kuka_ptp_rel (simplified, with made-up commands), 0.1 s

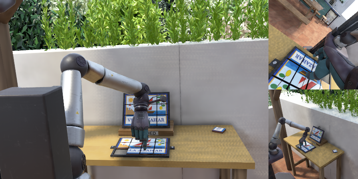R joints -8 38 -44 88 3 93 142, 403 -201 47, 0 -3 -100, -100 -3 0, 44, tips 15 6 124, 15 87 125, 7 43 74, -10 40 65, -22 40 58. Torso joints 533. Base. Camera -634 -350 500, 96 17 -20, 16 -98 -6

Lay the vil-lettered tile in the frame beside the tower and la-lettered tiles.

PTP_REL {A1 1.10, A2 0.55, A3 0.06, A4 -1.88, A5 -1.23, A6 -2.56, A7 -2.59}
GRIP(43.4)
SET_little({little_x 0.9, little_y -0.2, little_z 1.1})
